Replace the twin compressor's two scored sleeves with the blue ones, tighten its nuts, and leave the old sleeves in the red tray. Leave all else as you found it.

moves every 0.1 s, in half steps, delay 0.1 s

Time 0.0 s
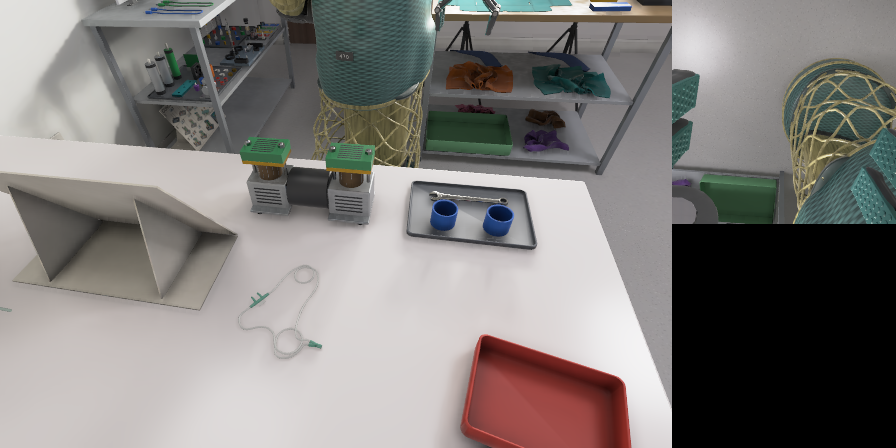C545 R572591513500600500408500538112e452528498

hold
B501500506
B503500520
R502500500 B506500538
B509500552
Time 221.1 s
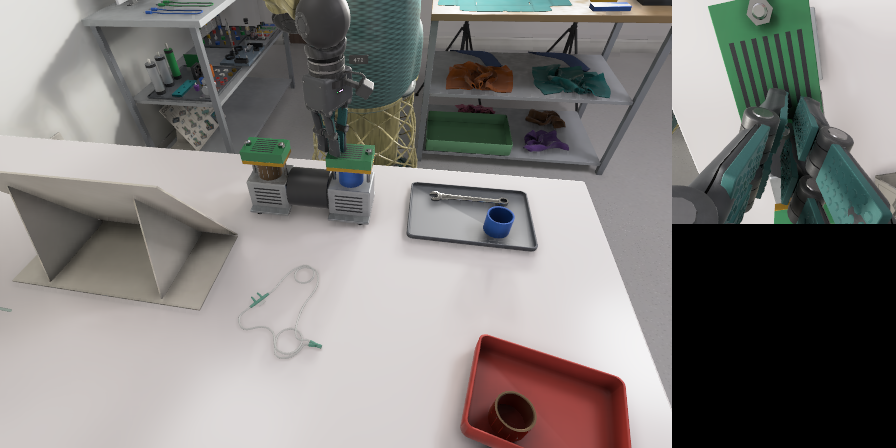C545 R487607414500600500438500422014e423500504

hold
R502500500500496500500
R502500500500462500500
R500502500500422500500
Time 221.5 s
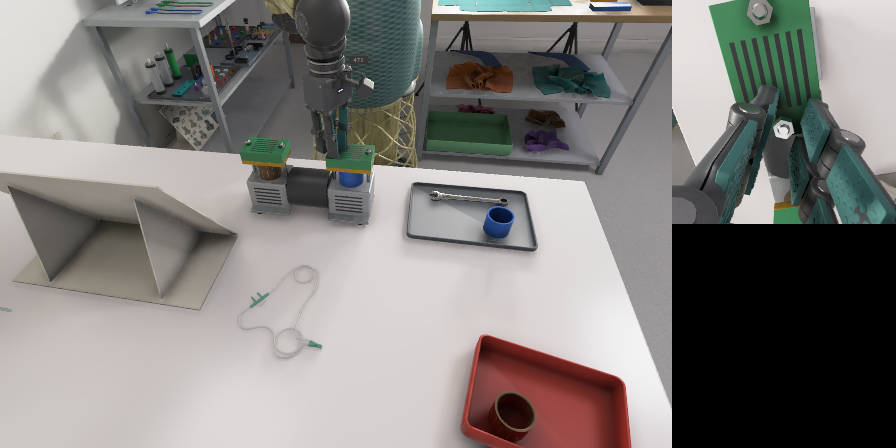C545 R487607414500600500441500419020e421502503

R498502500500404500500
R500502500500400500500
R502502500500400500500
R500502500500400500500
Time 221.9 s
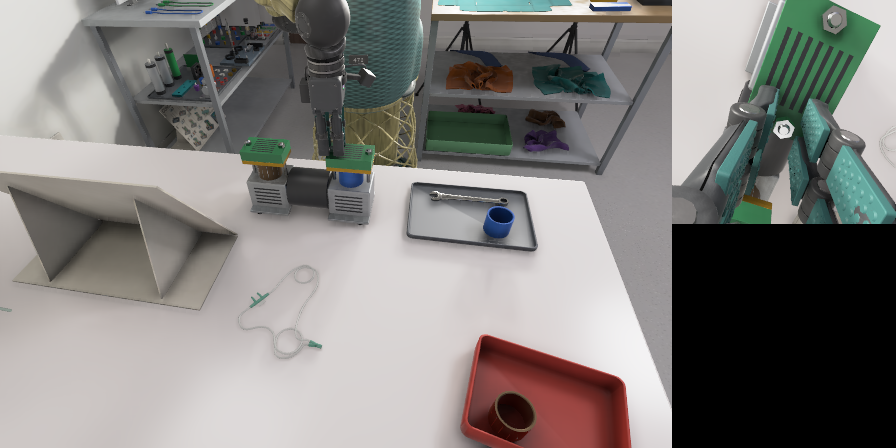C545 R487607414500600501510500401020e411511499

R500502500500402500500
R500502500500400500500
R500502500498400500500
R500502500500400500500
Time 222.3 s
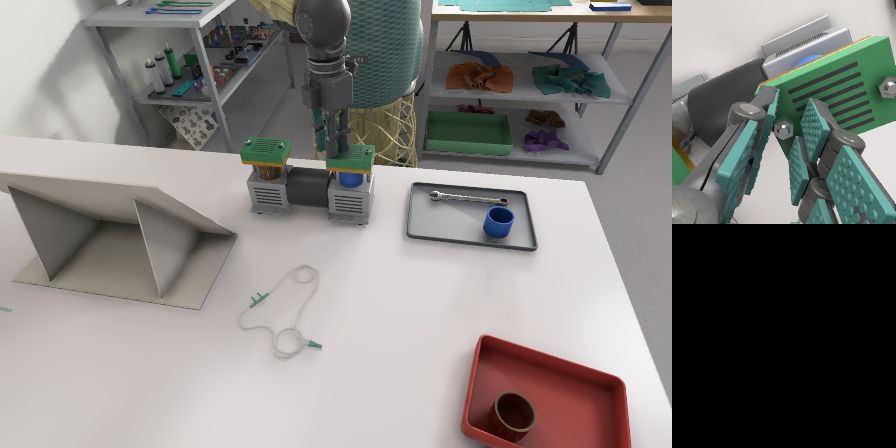C545 R487607414500600501576500435020e403520495

R500502500500402502500
R502502500500400502500
R502502502500400500500
R500502500500400500500
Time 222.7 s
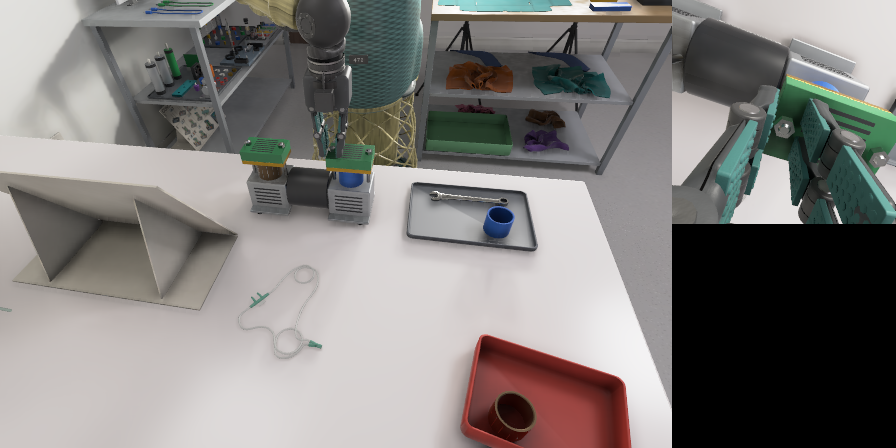C545 R487607414500600500600500505020e398528492

R500502500500402500500
R502502500500400500500
R500504500500400502500
R498504500500400502500
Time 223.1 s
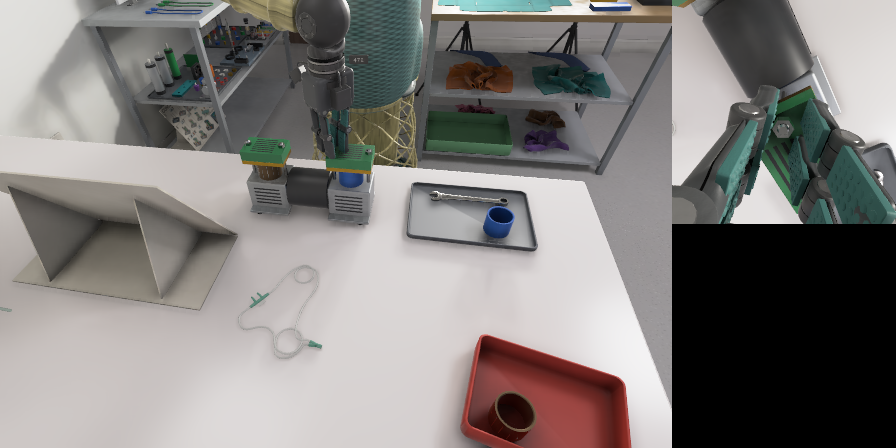C545 R487607414500600500569500573020e394536490

R500504500500400500500
R500504500500402500500
R500504500500400502500
R500504500500404502500
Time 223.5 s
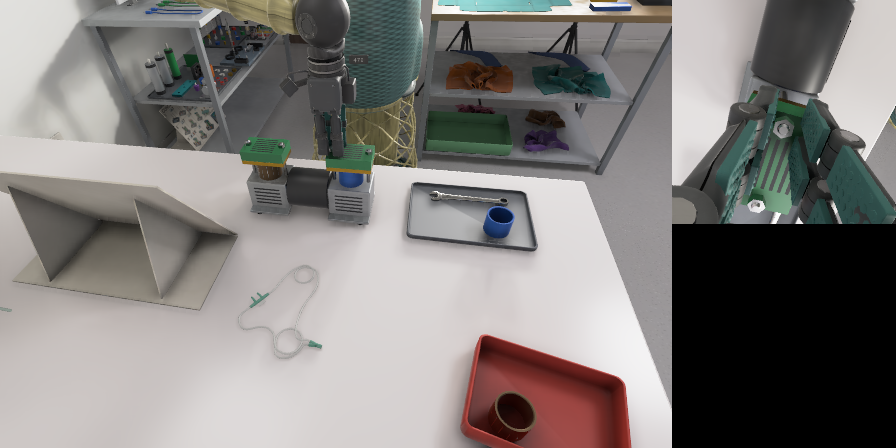C545 R487607414500600500500500600020e392542488

R500504500500438500500e491526495
R498504500500478500500
hold
R500504500500502500480
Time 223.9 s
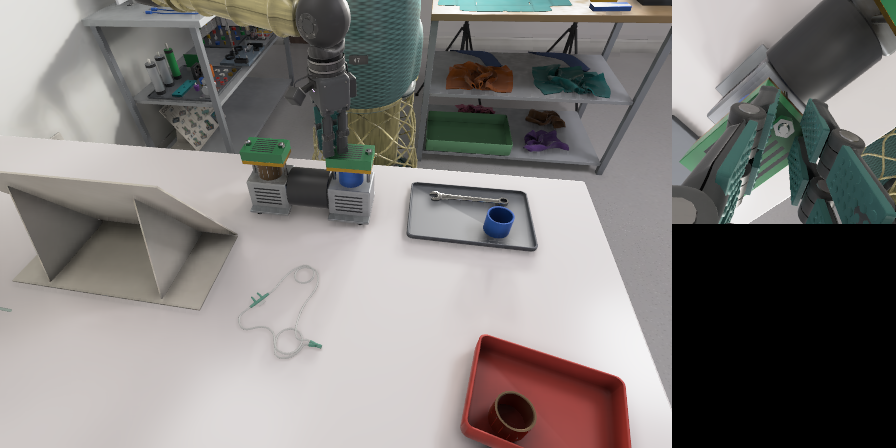C545 R487607414500600500463500593020e391545487

hold
hold
hold
hold
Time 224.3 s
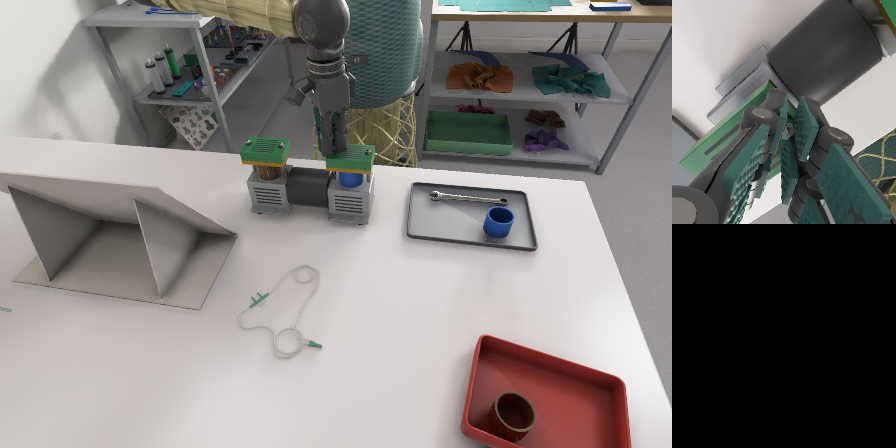C545 R487607414500600500463500593008e391545487

hold
R500502500500520500500
R500502500500560500500
R500502500500592500500
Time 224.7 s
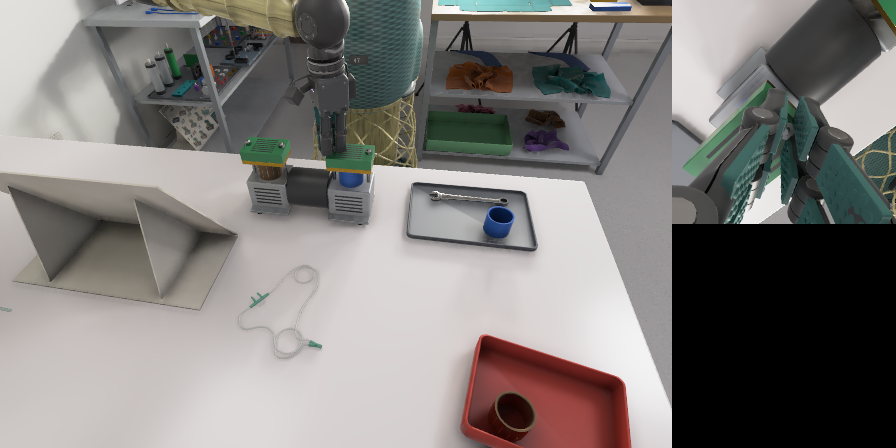C545 R487607414500600500482500598008e392544488

R500502500500604500500
R500502500500604500500
R500502500500604500500
R500502500500608500500
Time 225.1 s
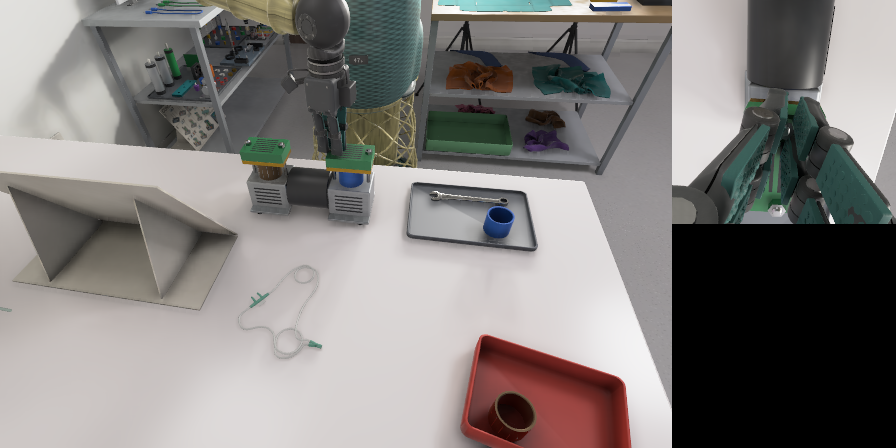C545 R487607414500600501557499582008e394537490

R500502500500608500500
R500502500500608500500
R500502500500608500500e516466513
R500502500500608500500
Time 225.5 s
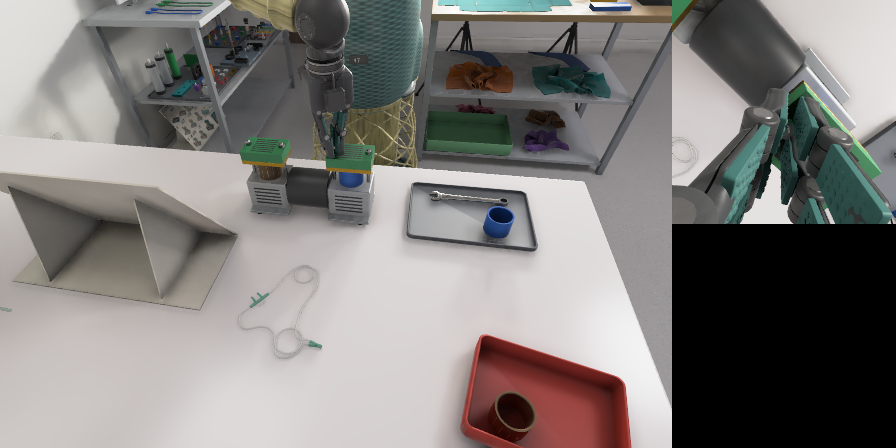C545 R487607414500600500599500514008e398529492

R500502500500608500500
R500502500500608500500
R500502500500606502500
R500502500500608502500
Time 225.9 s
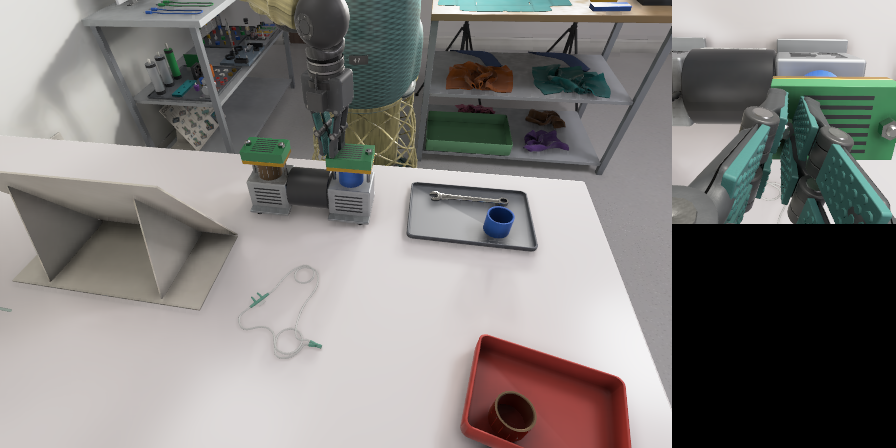C545 R487607414500600501578500437008e403520495

R500502500500608500500
R500500500500608500500
R500500500500606500500
R500500500500594500500
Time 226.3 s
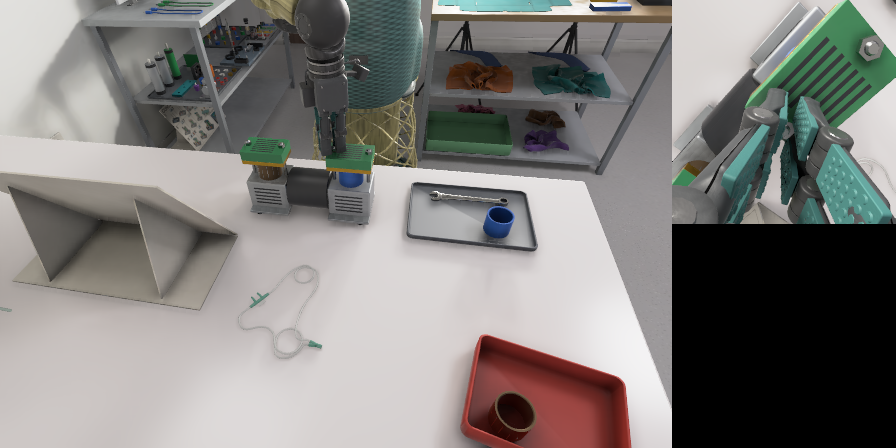C545 R487608414500600501507500400008e412510499

R500500500500554500500
hold
hold
R500500500500500500514
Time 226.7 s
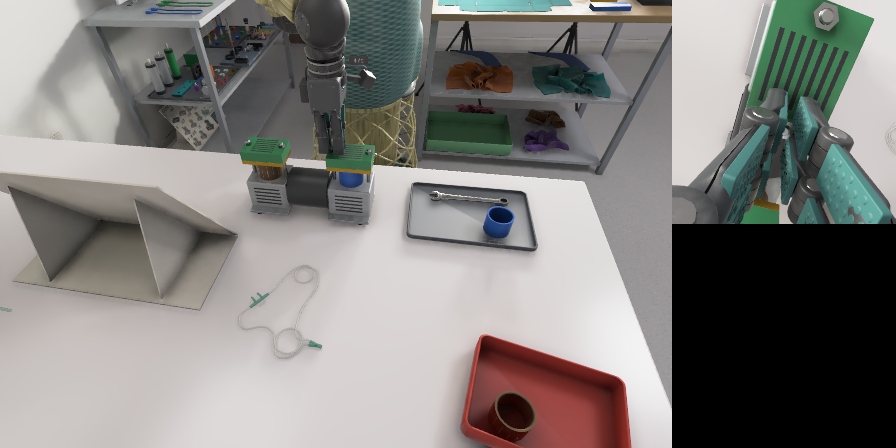C545 R487608414500600500484501401008e415507501

hold
hold
hold
hold
R502494500
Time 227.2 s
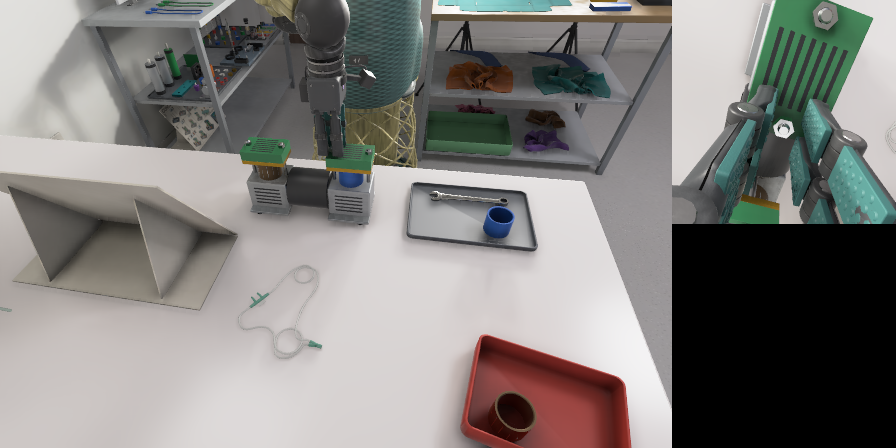C545 R487607414500600501483501401022e415507501

R500484500500498500518
R487472504498490500500
R467464507498476500500
R439472513500456500500
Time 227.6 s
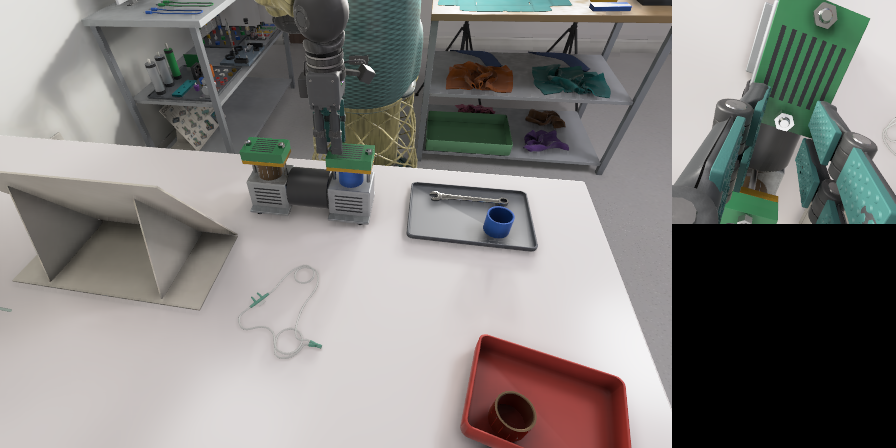C545 R485603415500600500489500401040e411506504

R417488515502440502500
R412498517500436502500
R419498516500442500500
R437498514502454500500
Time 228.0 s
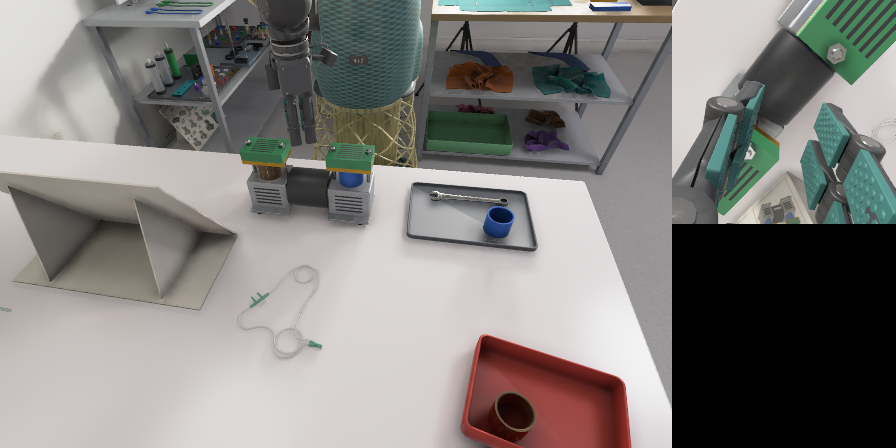C545 R468600418500600500532500405040e392512510

R460500508502472500500
R483502503500486502500
hold
hold
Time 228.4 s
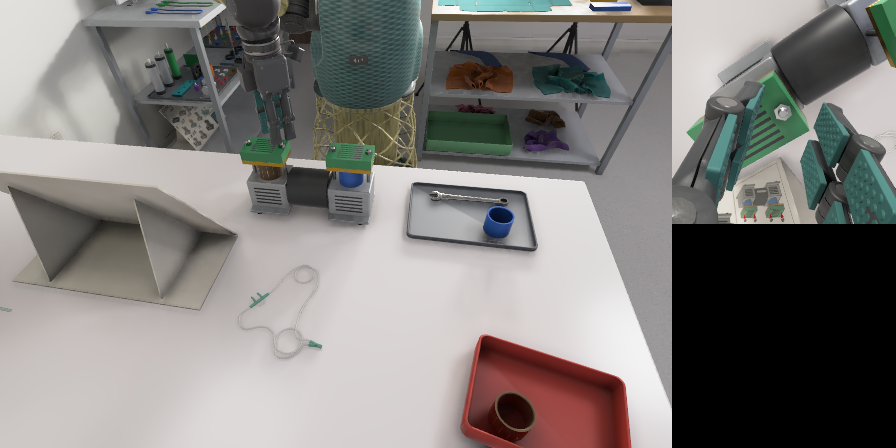C545 R460600420500600500550500413040e387514512

hold
R502516500500500500481
R504530503500502500500e496514489
R504530501
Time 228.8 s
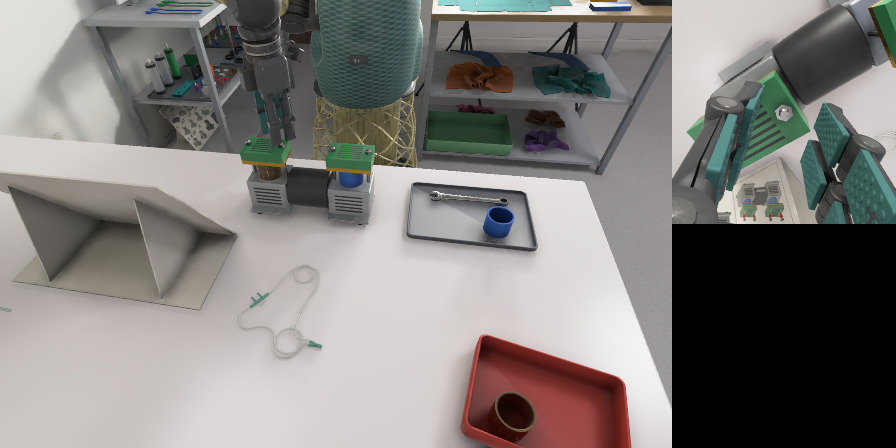C545 R460603420500600500549500413035e387515511

R502520500
R502512502
R500508500
hold
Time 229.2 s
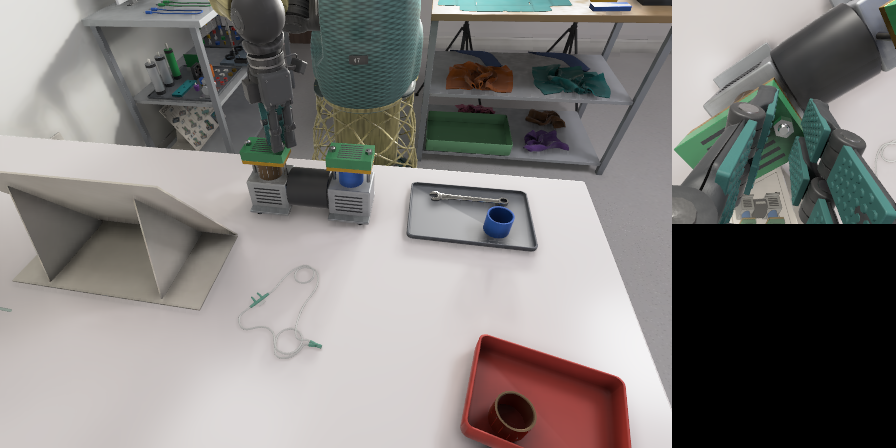C545 R461607420500600500549500413021e387517510

R500502500
R502500500500500500479
hold
hold
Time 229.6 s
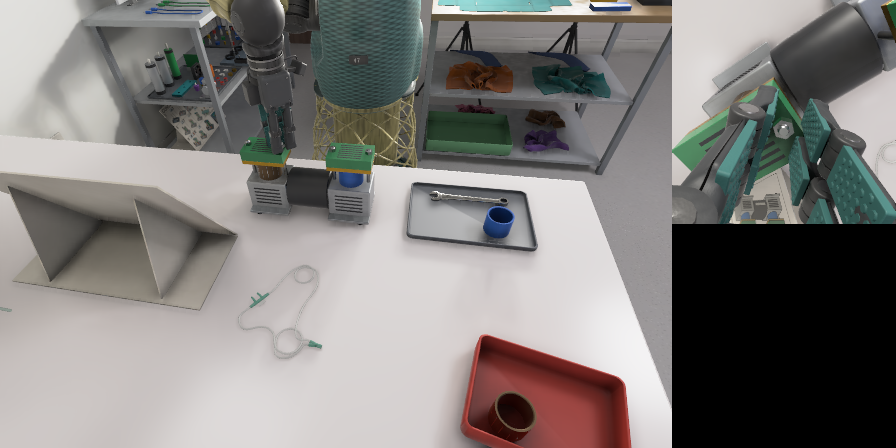C545 R460607420500600500549500413011e387517509

R502500500
R502500500500492500500
R502500500500454500500
R502500500500414500500
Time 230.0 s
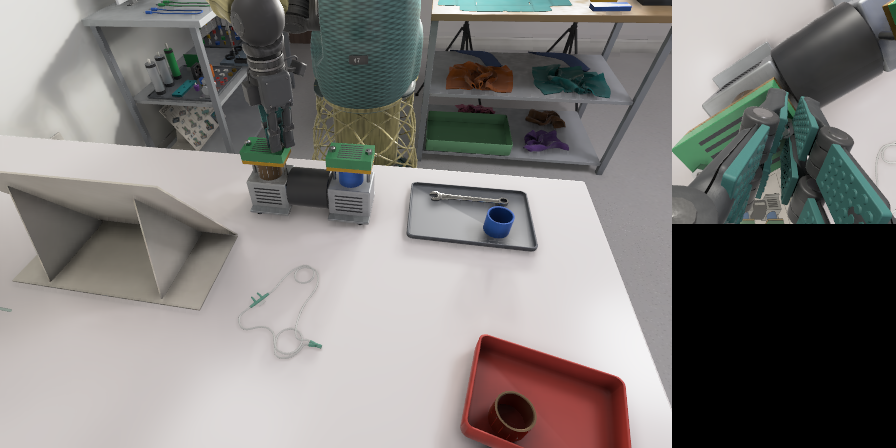C545 R460607420500600500555500416008e386518509

R502500500500396500500
R502500500500392500500
R502500500500392500500
R502500500500392500500
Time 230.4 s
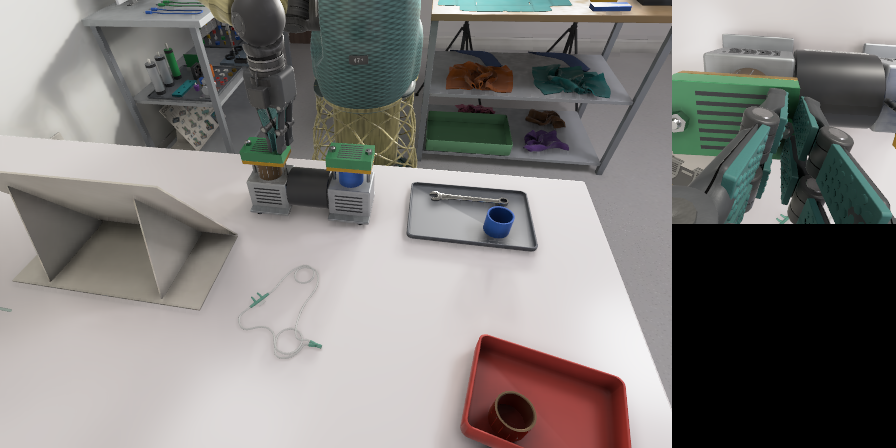C545 R460607420499600500598501479008e380527507

R502500500500392500500
R502500500500392500500
R502500500500392500500
R502500500500392500500
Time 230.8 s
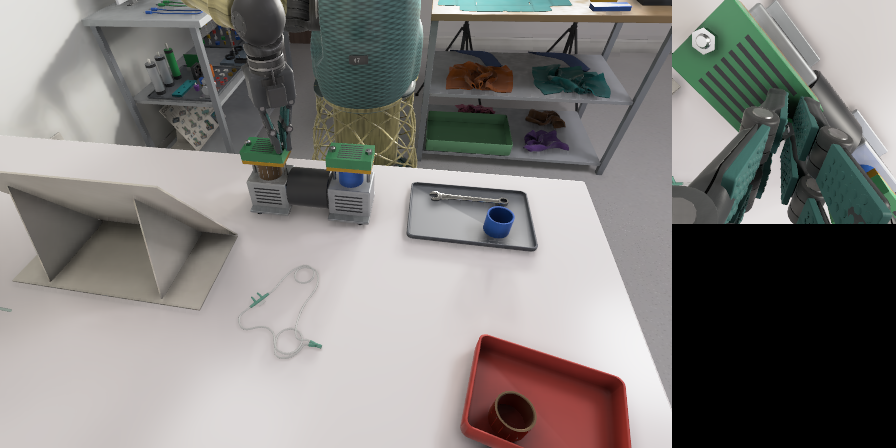C545 R460607420500600500583501556008e376534505

R502500500502392500500
R502500500502396500500e485538490
R502500502500398500500
R502500502500398500500
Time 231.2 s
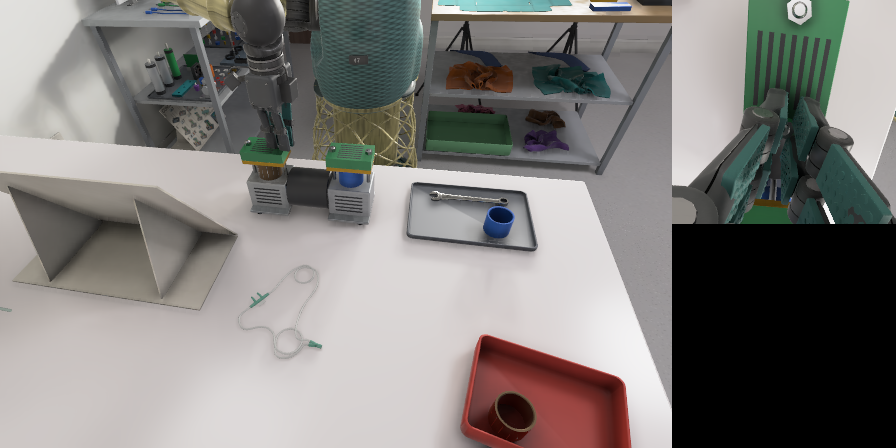C545 R460607420500600500518500598008e373541503

R502500502500398500500
R502500500500396500500
R502500500500398500500
R502500502500398500500
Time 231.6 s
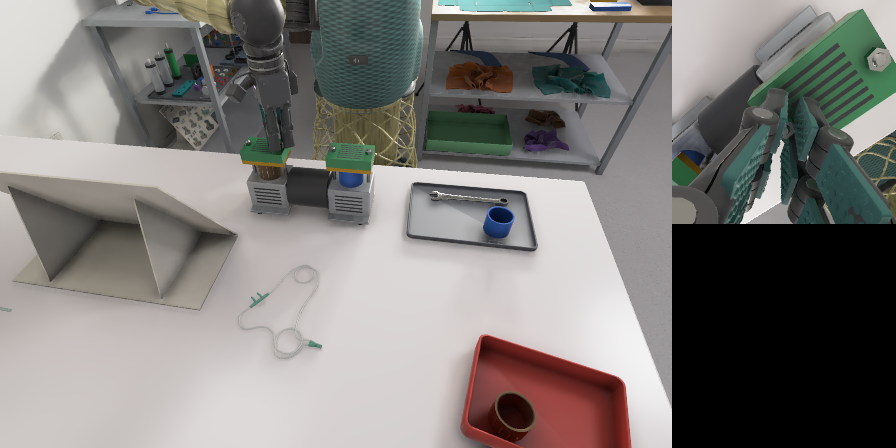C545 R460607420500600500444500583008e372546501

R502500502500396500500
R502500502500396500500e493530491
R502502502500396500500
R502502502500396500500
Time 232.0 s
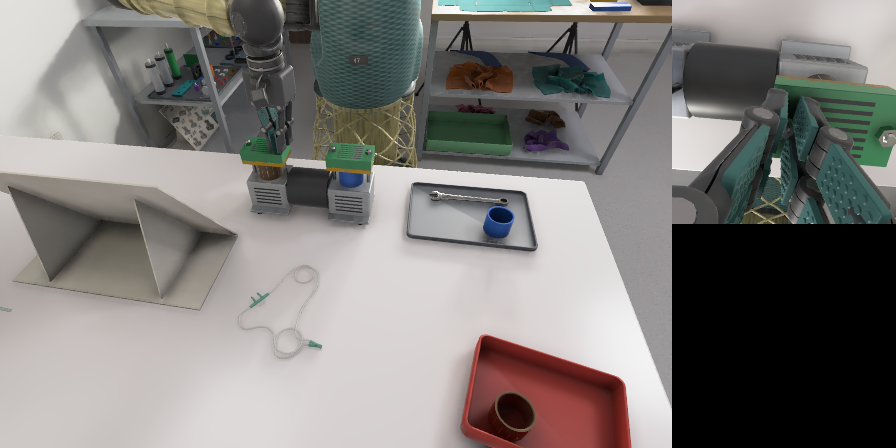C545 R460607420500600500402500520008e370552500

R502502502500398502500
R502502502500398502500
R502502502502414500500
R502502502502452500500
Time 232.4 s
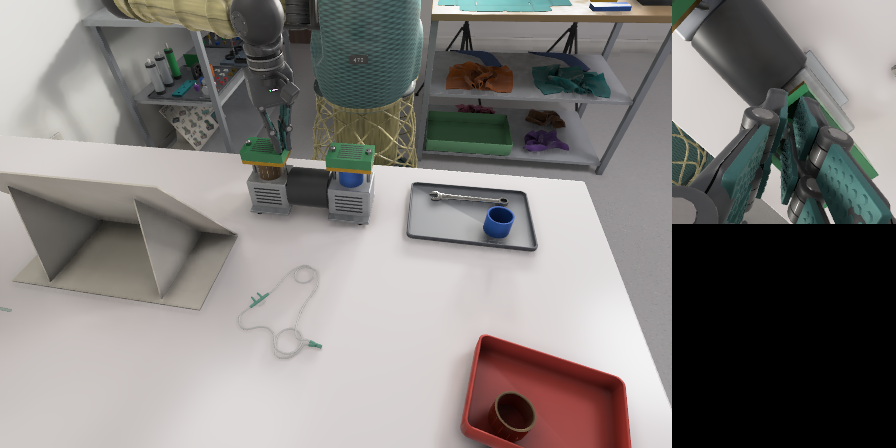C545 R460607420500600500415500447008e369556499

hold
hold
R502502502500498500512
hold
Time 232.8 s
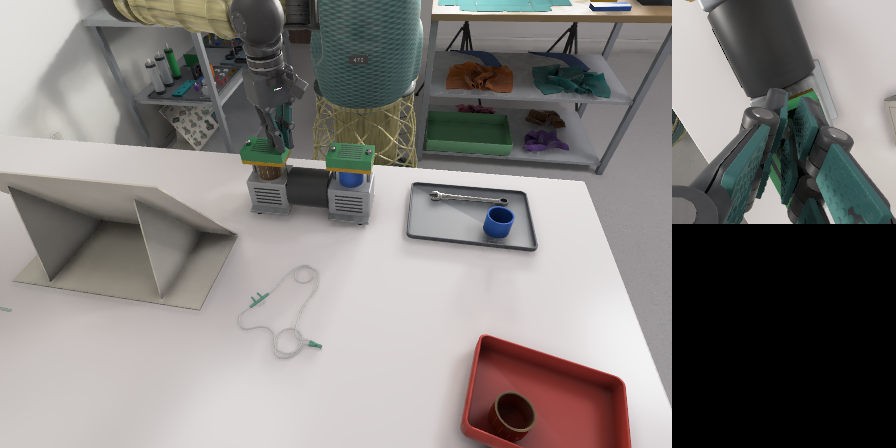C545 R460607420500600500423500437008e369556499

hold
R502500500
R502500500500504500500
R502500500500536500500e502500498
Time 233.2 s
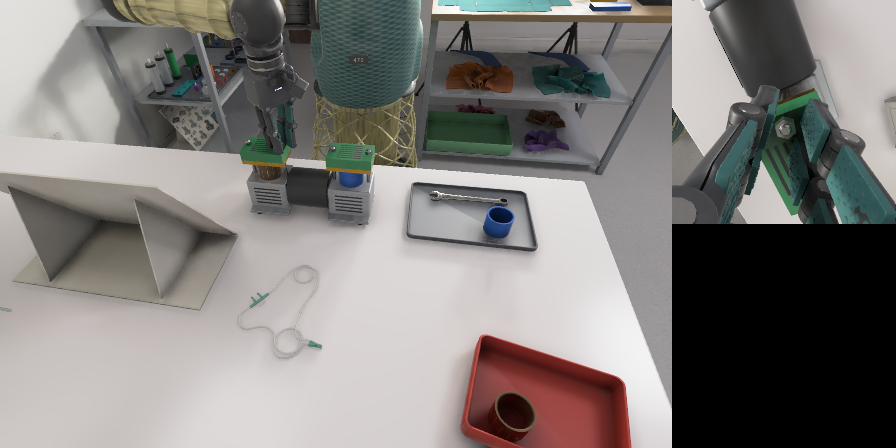C545 R460607420500600500423500436020e369556499

R500500500500574500500
R500500500500594500500
R502500500500600500500
R502500500500602500500
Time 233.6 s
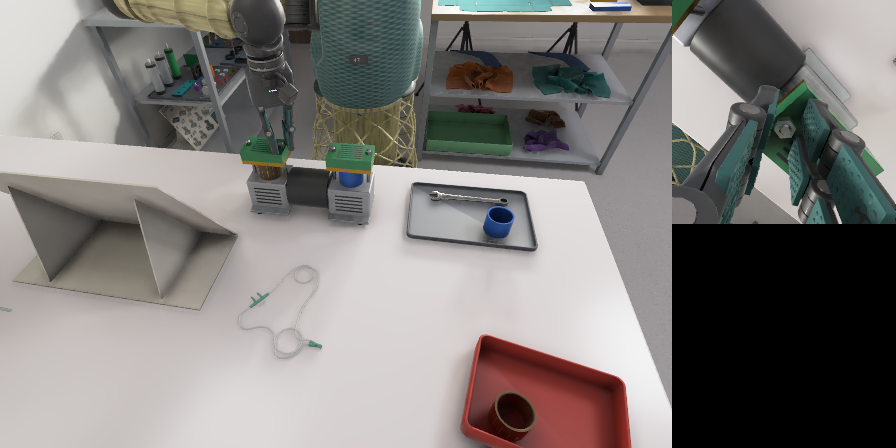C545 R460607420500600500401500487020e370553500

R500500500500602498500
R500500500500600498500e501484506
R500500500500600500500
R502500500500602500500
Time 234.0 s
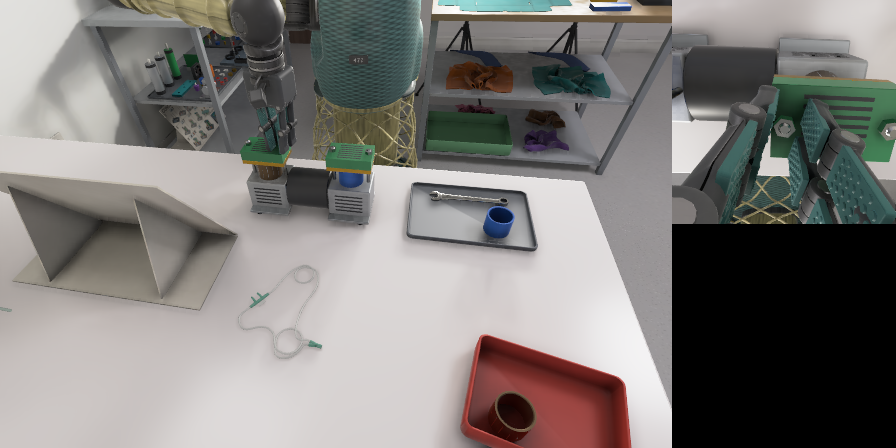C545 R460607420500600500420500560020e371548501

R500500500500604500500
R500500500498604500500
R500500500498604500500
R502500500500606500500e507480505
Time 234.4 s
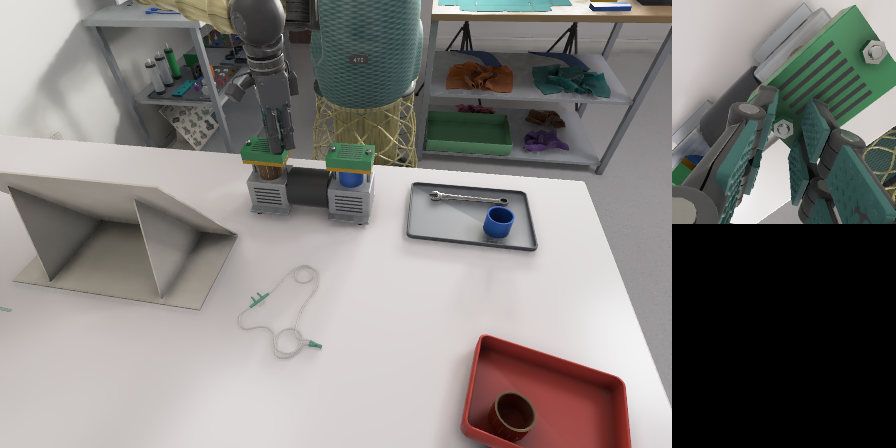C545 R460607420500600500486500599020e373541503

R502500498500606500500
R500500498500604498500
R500500500500606498500
R500498500500606500500
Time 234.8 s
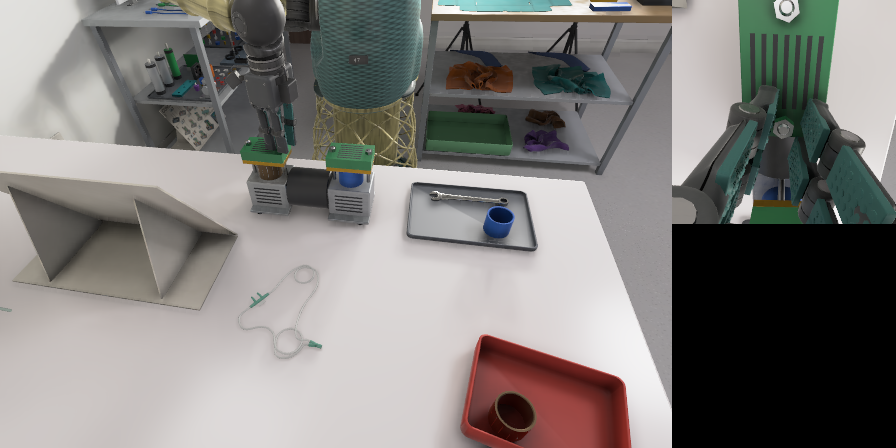C545 R460607420500600500562500579020e375536504

R502500500500606500500
R502498500500606500500
R502498502500606500500
R500498500498606500500
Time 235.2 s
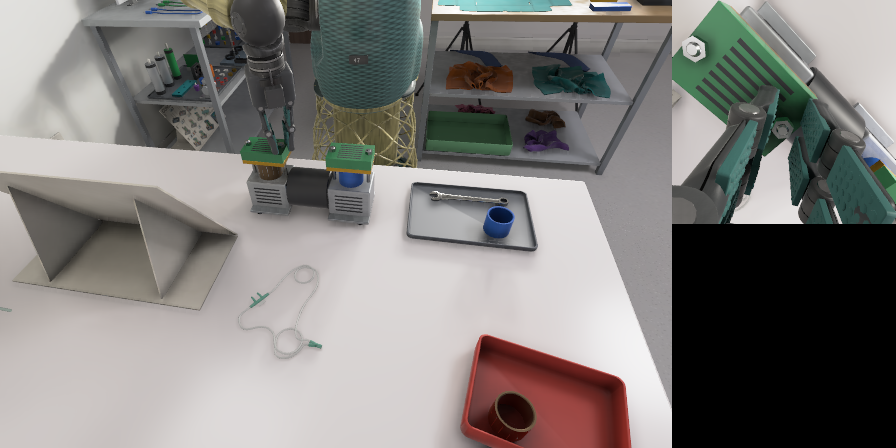C545 R461607420500600501600500510020e379528506

R500500500498606500500
R500500500500606500500
R502498500500606500500e523466510
R502498500500604500500
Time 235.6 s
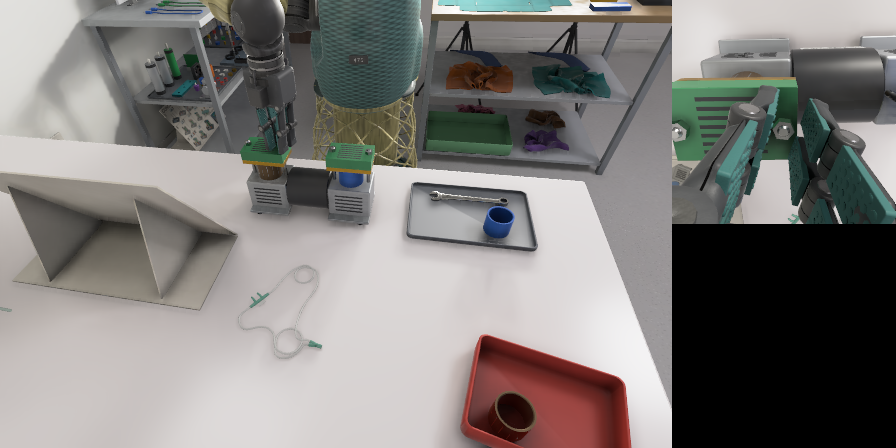C545 R460607420500600500576500435020e384520509

R500500500500604500500
R500498500500586500500
R502498500500544500500
R500498500
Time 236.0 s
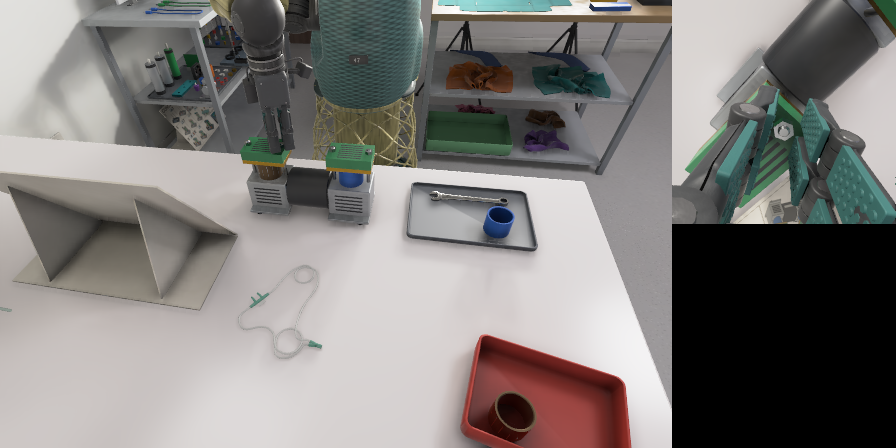C545 R461607420500600500518500402020e390513510

hold
R500500500500498500480
hold
hold
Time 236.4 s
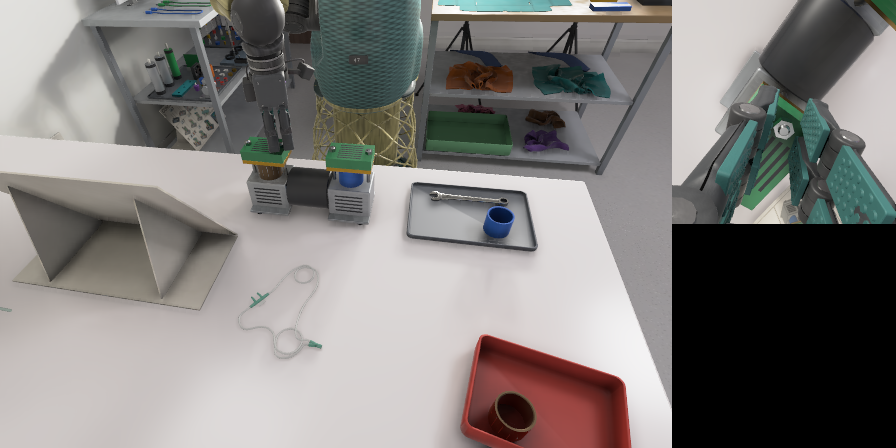C545 R461607420500600500517500401014e389513510

hold
R502500500500496500500
R502500500500460500500
R502500500500418500500
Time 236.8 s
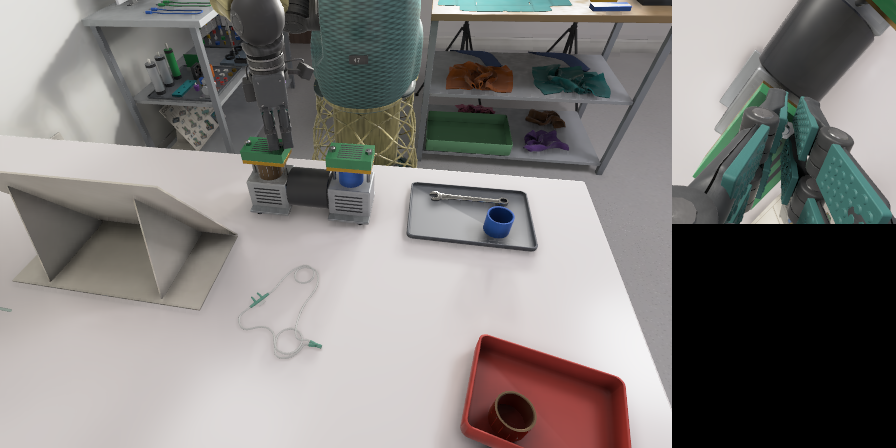C545 R460607420500600500522500402008e388515510

R502500500500398500500
R502500500500394500500
R502500500500394500500
R502500500500394500500
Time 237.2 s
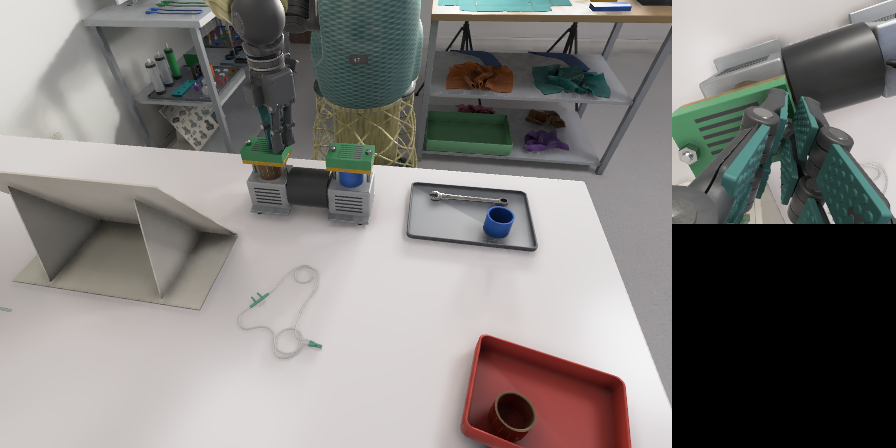C545 R460607420499600500583501444008e382523508

R502500500500392500500
R502500500500392500500
R502500500500394500500
R502500500500394500500
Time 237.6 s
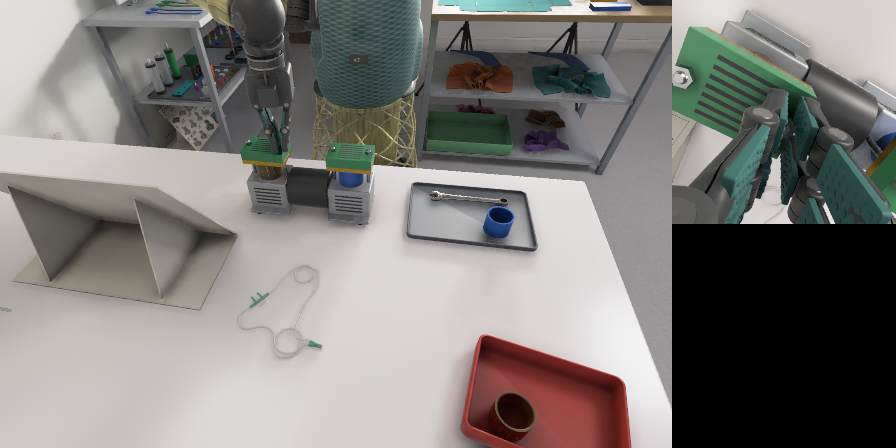C545 R460607420499600500598501521008e378531505

R502500500500394500500
R502502500500394500500
R502502500500394500500e485538490
R502502500500394500500
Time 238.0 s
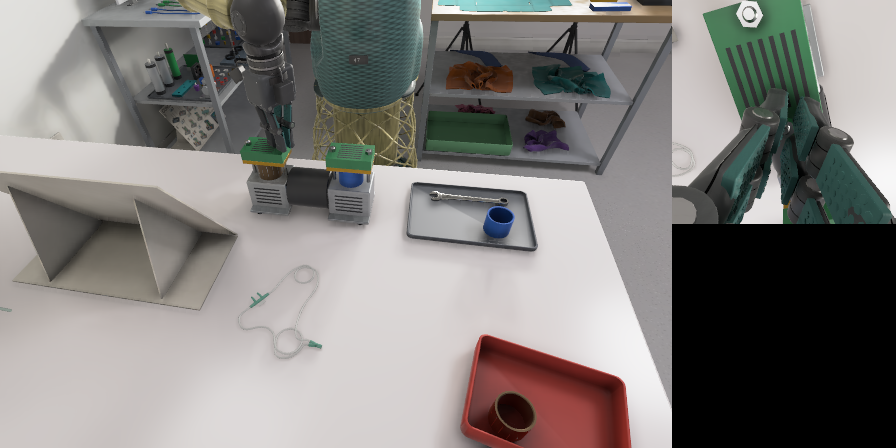C545 R460607420500600500552500585008e374538504

R502502502500394500500
R502502502500394500500
R502502500500396500500
R502502500500398502500
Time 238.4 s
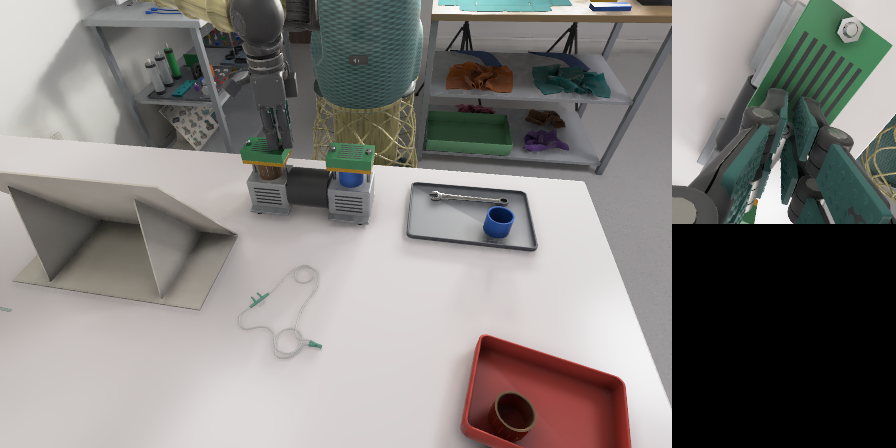C545 R460607420500600500475501597008e372544502

R502502500500398502500e493530491
R502502502500400500500
R502502502502400500500
R502502502502400500500
